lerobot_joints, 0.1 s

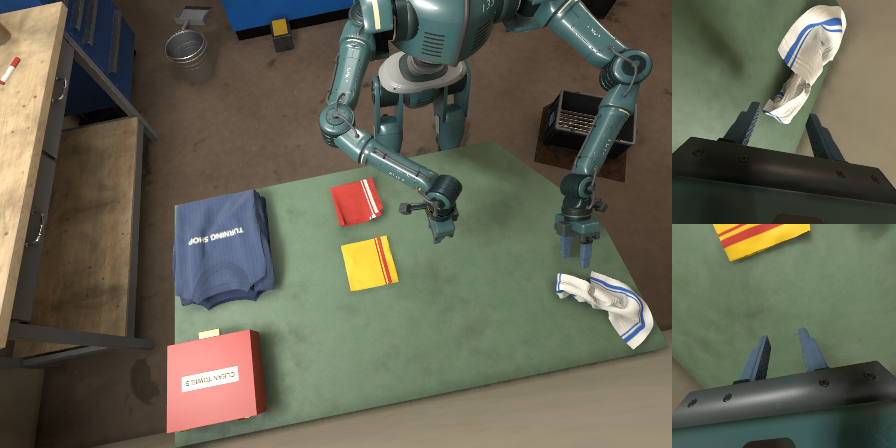R joints 82 28 -87 74 82 -82 -43, 572 -145 938, 9 5 -99, -100 2 -9, 38. L joints 78 32 -109 67 33 -33 -12, 701 232 866, 76 -1 -64, 64 1 76, 63. Torso joints 421. Base. Camera 875 -401 1843, -39 -1 -92, 17 98 -8
{"right_j1.pos": 82.4, "right_j2.pos": 28.1, "right_j3.pos": -87.0, "right_j4.pos": 74.3, "right_j5.pos": 81.8, "right_j6.pos": -81.9, "right_j7.pos": -42.8, "right_grip.pos": 35, "left_j1.pos": 78.2, "left_j2.pos": 32.3, "left_j3.pos": -108.6, "left_j4.pos": 67.5, "left_j5.pos": 33.5, "left_j6.pos": -32.5, "left_j7.pos": -12.2, "left_grip.pos": 57, "t1.pos": 421.3, "forward.pos": 0.0, "left.pos": 0.0, "turn_left.pos": 0.0}

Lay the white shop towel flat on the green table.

{"right_j1.pos": 82.4, "right_j2.pos": 28.1, "right_j3.pos": -87.0, "right_j4.pos": 74.3, "right_j5.pos": 81.8, "right_j6.pos": -81.8, "right_j7.pos": -42.8, "right_grip.pos": 35, "left_j1.pos": 76.5, "left_j2.pos": 28.5, "left_j3.pos": -108.1, "left_j4.pos": 62.7, "left_j5.pos": 33.3, "left_j6.pos": -31.7, "left_j7.pos": -12.2, "left_grip.pos": 57, "t1.pos": 421.3, "forward.pos": 0.0, "left.pos": -0.1, "turn_left.pos": 0.0}
